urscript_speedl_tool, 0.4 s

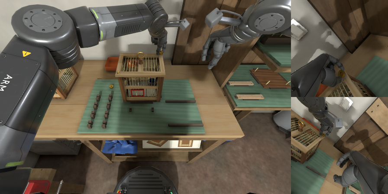R 229 267 376, 0 100 0, 0 0 100, 30, tips 15 24 125, 24 69 125, 6 69 125, -10 40 66, -21 39 60. L 76 338 561, 3 100 4, -26 5 -96, 3, tips 4 -34 124, 27 -58 126, 7 -44 69, -10 -42 61, -22 -40 56. Base. Head 0 50. Camera 1396, 0 79 62, 100 0 0

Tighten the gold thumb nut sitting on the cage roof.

speedl(in_tool([0.000, 0.000, 0.000, 0.00, 0.00, 0.00]), a=5) # right
rq_move(175) # right
set_thumb([0.000, 0.000, 0.000]) # right
set_index([0.000, 0.000, 0.000]) # right
set_middle([0.000, 0.000, 0.000]) # right
set_ring([0.000, 0.000, 0.000]) # right
set_little([0.000, 0.000, 0.000]) # right
speedl(in_tool([0.000, 0.000, 0.000, 0.00, 0.00, 0.00]), a=5) # left
rq_move(237) # left
set_thumb([-0.021, 0.044, 0.006]) # left
set_index([0.019, -0.042, 0.011]) # left
set_middle([0.000, 0.000, 0.000]) # left
set_ring([0.000, 0.000, 0.000]) # left
set_little([0.000, 0.000, 0.000]) # left
set_base([0.000, 0.000, 0.000])
set_head([0.00, 0.00])
